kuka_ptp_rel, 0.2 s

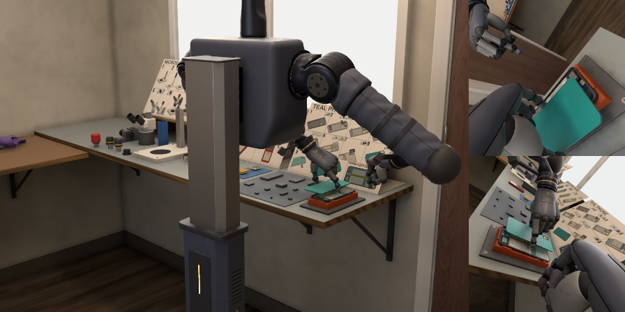R joints 15 56 -39 111 90 -38 -48, 436 -156 922, 13 30 -95, 39 86 33, 0, tips 21 44 80, 17 48 125, 6 43 74, -10 40 66, -22 39 60. L joints 40 34 -68 102 58 -47 -45, 471 27 878, 34 -3 -94, 7 100 -1, 50, tips 15 -2 125, 15 -89 125, 6 -45 63, -10 -42 56, -22 -42 51. Torso joints 800. Base. Camera -1155 -1012 1479, 72 65 -25, 67 -75 -1

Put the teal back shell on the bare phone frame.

R: PTP_REL {A1 0.10, A2 -0.08, A3 -0.10, A4 0.06, A5 -0.28, A6 -0.03, A7 0.28}
L: PTP_REL {A1 -0.48, A2 -2.89, A3 -0.81, A4 -1.38, A5 -2.07, A6 0.16, A7 1.14}
L: GRIP(34.5)
